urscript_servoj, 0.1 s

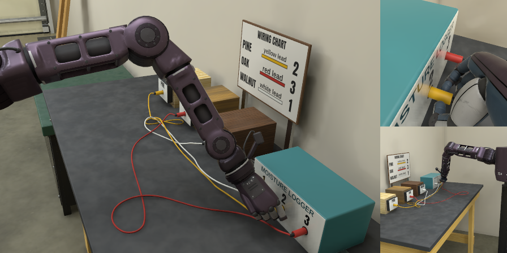R joints 119 60 120 82 13 -6 -92, 81 -741 37, 28 -45 -85, -89 -45 -5, 8, tips 14 24 90, 15 50 93, 6 38 53, -9 36 47, -18 35 43. Torso joints 637. Base. Camera -574 -595 586, 88 6 -46, 8 -100 2
servoj([2.0786, 1.0532, 2.0978, 1.4328, 0.2341, -0.1041, -1.6124])
rq_move(230)
set_thumb([0.014, 0.024, 0.090])
set_index([0.015, 0.050, 0.093])
set_middle([0.006, 0.038, 0.053])
set_ring([-0.009, 0.036, 0.047])
set_little([-0.018, 0.035, 0.043])
set_torso([0.637])
set_base([0.000, 0.000, 0.0000])

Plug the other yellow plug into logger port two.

rq_move(185)
set_thumb([0.014, 0.017, 0.090])
set_index([0.013, 0.064, 0.091])
set_middle([0.006, 0.038, 0.058])
set_ring([-0.009, 0.035, 0.050])
set_little([-0.018, 0.034, 0.046])
set_base([0.000, 0.000, 0.0002])
